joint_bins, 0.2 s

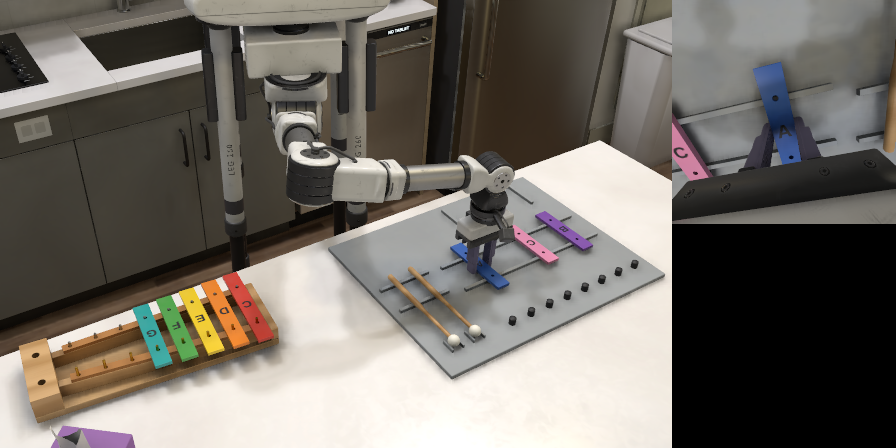R joints 7 101 -96 112 -82 81 82, 545 345 26, 2 -1 -100, 38 -92 2, 29. Torso joints 637. Base. Camera 1746 -129 1041, -80 11 -59, 14 99 0

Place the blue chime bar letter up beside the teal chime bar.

129 131 132 128 132 131 127 45 128 128 128 128
